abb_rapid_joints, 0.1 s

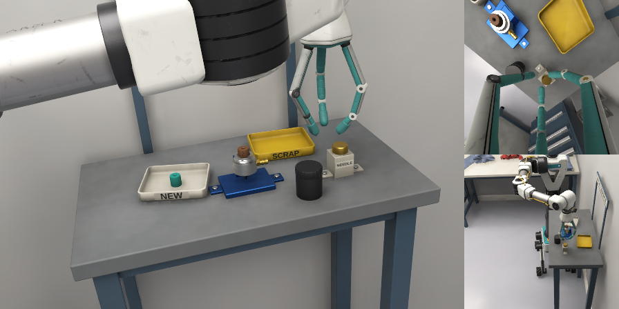R joints 100 12 -88 55 -89 95 -148, 669 15 947, 1 0 -100, 98 19 1, 34, tips 0 -23 200, 20 12 200, -20 11 200. Torso joints 287. Camera 304 -680 1294, 24 86 -45, 95 -31 -9
MoveAbsJ [99.8,12.1,-87.7,55.3,-88.6,94.9,-147.9], vmax, fine, tool0;
g_MoveTo 33.6;
Set_thumb [0.0,-23.0,199.5];
Set_index [20.4,11.8,199.8];
Set_middle [-20.1,11.3,199.9];
Set_torso [287.1];

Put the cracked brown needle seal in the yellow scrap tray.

MoveAbsJ [100.2,16.1,-86.7,70.3,-87.3,96.0,-136.8], vmax, fine, tool0;
g_MoveTo 33.5;
Set_thumb [0.0,-22.7,199.6];
Set_index [20.2,11.8,199.9];
Set_middle [-20.0,11.3,200.0];
